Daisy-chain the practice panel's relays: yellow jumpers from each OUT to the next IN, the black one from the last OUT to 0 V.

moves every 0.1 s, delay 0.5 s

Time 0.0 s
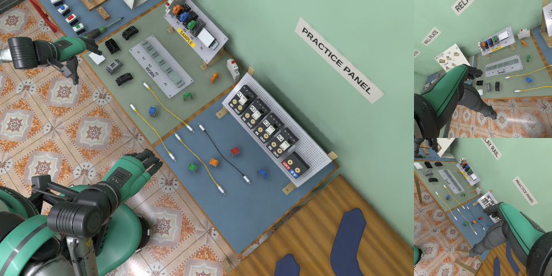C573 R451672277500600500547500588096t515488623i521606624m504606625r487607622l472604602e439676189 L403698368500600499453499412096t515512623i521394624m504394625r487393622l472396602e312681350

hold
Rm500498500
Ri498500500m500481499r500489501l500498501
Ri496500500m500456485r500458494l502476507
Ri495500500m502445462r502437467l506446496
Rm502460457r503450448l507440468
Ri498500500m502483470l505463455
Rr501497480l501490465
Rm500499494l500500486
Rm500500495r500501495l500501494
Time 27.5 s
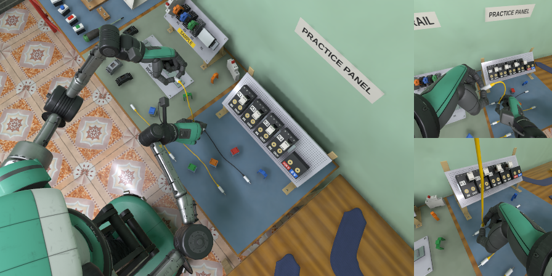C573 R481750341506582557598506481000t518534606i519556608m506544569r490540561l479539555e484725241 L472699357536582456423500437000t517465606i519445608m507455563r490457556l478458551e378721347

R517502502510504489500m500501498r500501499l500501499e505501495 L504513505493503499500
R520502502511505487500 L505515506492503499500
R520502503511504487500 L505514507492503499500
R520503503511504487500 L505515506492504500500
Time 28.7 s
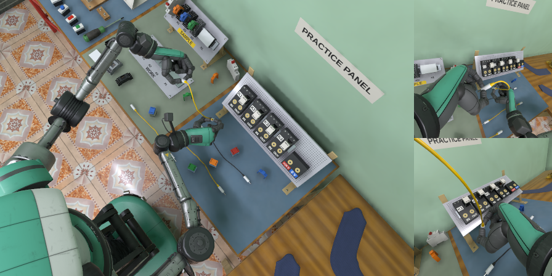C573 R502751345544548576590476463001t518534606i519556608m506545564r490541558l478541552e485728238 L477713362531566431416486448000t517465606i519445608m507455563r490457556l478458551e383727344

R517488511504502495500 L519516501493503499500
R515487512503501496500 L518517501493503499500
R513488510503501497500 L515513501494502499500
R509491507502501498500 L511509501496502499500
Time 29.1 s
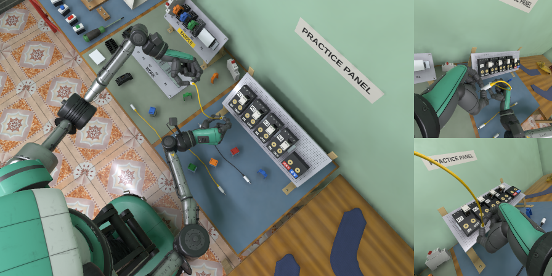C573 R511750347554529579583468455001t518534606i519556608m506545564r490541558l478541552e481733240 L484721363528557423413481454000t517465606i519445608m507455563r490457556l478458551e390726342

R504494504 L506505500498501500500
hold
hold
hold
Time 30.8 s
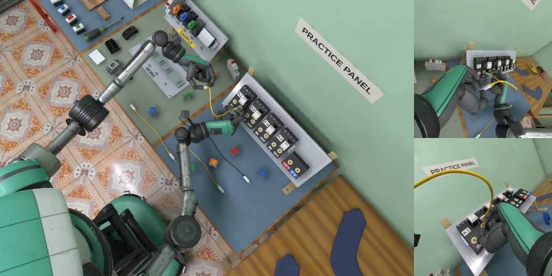C573 R521747353557521579580465451001t518534606i519556608m506545564r490541558l478541552e475731246 L493729363524547415410477462000t517465606i519445608m507455563r490457556l478458551e400720338

R501501501t503523485i504478483m500500501r499501500
R502501502m500501498r499501498l500501499
R503503502t503524484
R504505502l500501498
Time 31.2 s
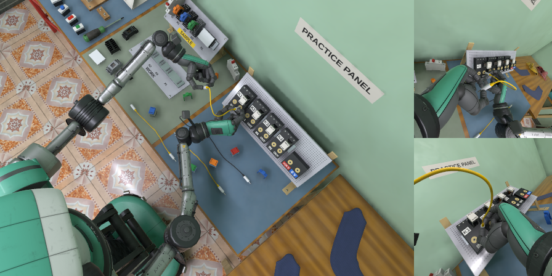C573 R521747354557521579580465451000t518535606i520555608m506544565r490542558l478541552e475731246 L493729363524547415410477462000t517465606i519445608m507455563r490457556l478458551e400720338

R505507503m500500499
R505507504
R504506503
R504507503
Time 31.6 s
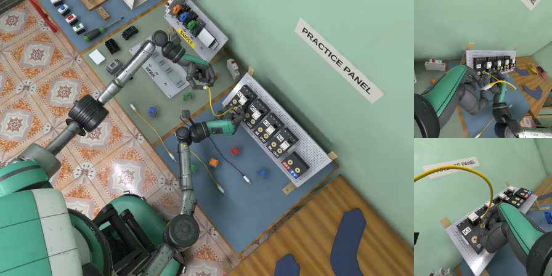C573 R522747354557521579580465451000t519535606i519555608m506545564r490543557l478541552e474731247 L493728362524547415410477462000t517465606i519445608m507455563r490457556l478458551e400720338

R505507503
R505508503
hold
hold
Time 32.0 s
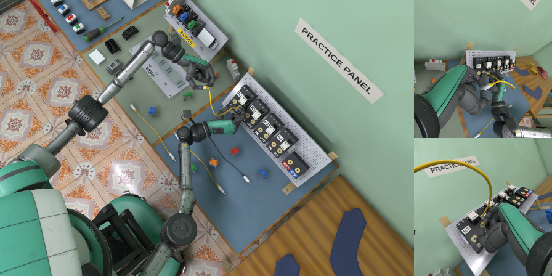C573 R522748355557521579580465451000t520535606i519556608m506545563r490543556l478542551e473731248 L492728362524547415410477462000t517465606i519445608m507455563r490457556l478458551e400720338

R504506502t501522486i505479485m500500499r500500499
R502504501t500518489i504482488
R501502500t499515492i503485491r500501499
R500501500t499512494i503487493
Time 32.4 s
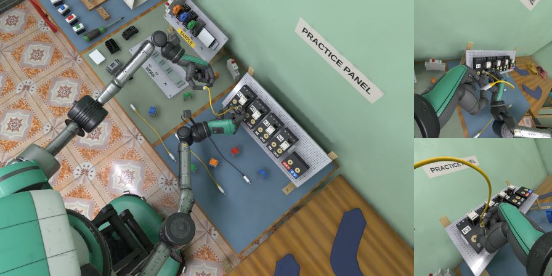C573 R522748355557520579580465451000t520535606i519556608m506545563r490543556l478542551e472731248 L492728362524547415410477462000t517465606i519445608m507455563r490457556l478458551e400720338

R500501500t498511495i502489494
R500501500t498509495i502490494
Rt498508496i501491495
hold
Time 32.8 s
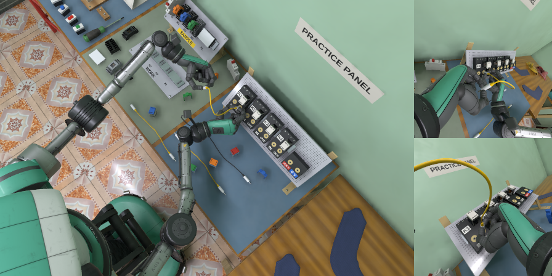C573 R522748355557521579580465451000t520535606i519555608m506545562r490543556l478542551e473731247 L493728363524547415410477462000t517465606i519445608m507455563r490457556l478458551e400720338

Rt500507497i502492495
Rt500505498i501494497 Lt501495497i501505498
Rt500502499i500498499
Rt500499500i499500500 Lt501494497i501506497
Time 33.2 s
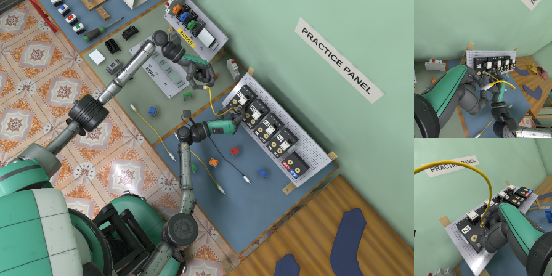C573 R522748355557521579580465451001t518534606i519555608m506545562r490543556l478542551e473731247 L493728363524547415410477462000t517465606i519445608m507455563r490457556l478458551e400720338

Rt500498500i500501500 Li501507497
Rt500497500i500502500
Rt500497500i500503500
Rt500496500i500504500
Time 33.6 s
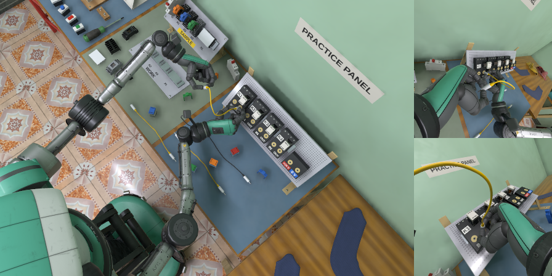C573 R522748354557521579580465451001t518534606i519555608m506545562r490543556l478542551e473731247 L493728363524547415410477462000t517465605i519445608m507455563r490457556l478458551e400720338

Rt500499500i499505499m500499505r500499502l500499501
Rt500501500m500498507r500498506l501498505
Rm500499509r500498504l500498504
R499499499t500498500i500504500m500500506r500498506l501498504
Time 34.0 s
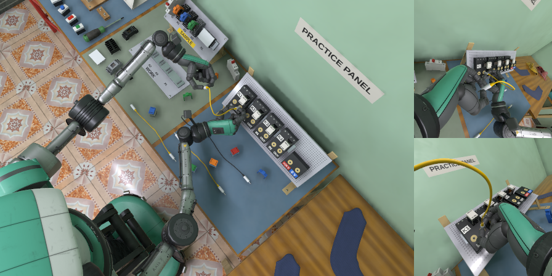C573 R523749355557521579580465451005t518531606i518558608m506545562r490543556l478542551e473731247 L493729363524547415410477462000t517465605i519445608m507455563r490457556l478458551e400720338

R498499497m500501504r500499505l501499504
R496499494i500502500m500500502r500499505l501500504
R492498489m500500502r500500502
R489497484499500502500r500500501e517501485
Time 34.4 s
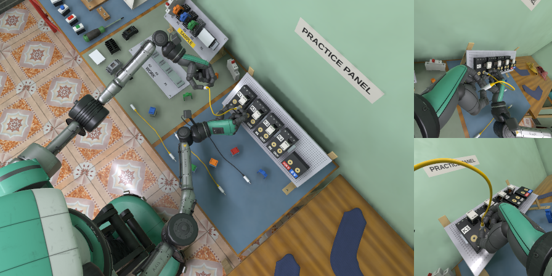C573 R522748355557521579580465451007t518531606i518563607m506543569r490541560l478540554e473731247 L493728363524547415410477462000t517465605i519445609m507455563r490457556l478458551e400720338

R489497480498499506500
R489498479498498509500
R490501477497498513500
R490501477496497516500
